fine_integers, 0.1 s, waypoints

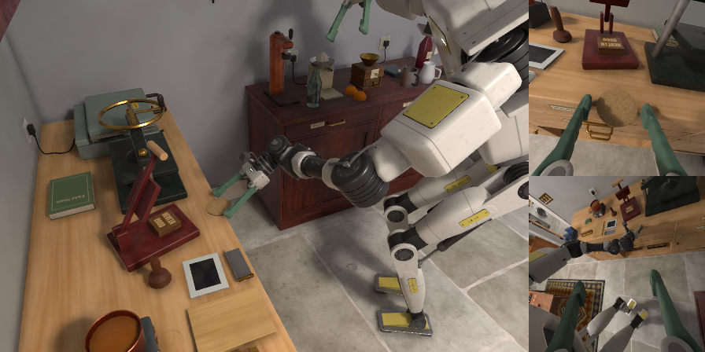R 405 -87 454, 21 65 -73, 68 -63 -37, 124. L 741 266 14, 68 45 -57, 55 -83 0, 97. Camera 455 1117 770, 14 -79 -59, -99 -17 -1
40478,-8675,45447,-23351,-8393,-5966,12400,74097,26648,1409,-24604,-7417,-12838,9719

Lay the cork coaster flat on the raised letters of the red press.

40485,-8662,45435,-23351,-8393,-5964,12400,74119,26682,1396,-24665,-7466,-12892,9719
